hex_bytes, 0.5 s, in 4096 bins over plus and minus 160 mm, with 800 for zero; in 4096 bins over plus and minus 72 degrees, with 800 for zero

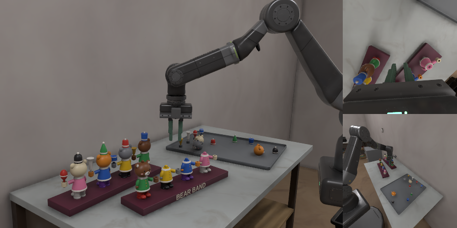R 21 320 1118, 0 100 0, 100 0 -2, 20. Base. Camera 458, 0 21 98, 100 -2 0

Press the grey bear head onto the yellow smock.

D49A0A8CE8008045FAD1A800800800
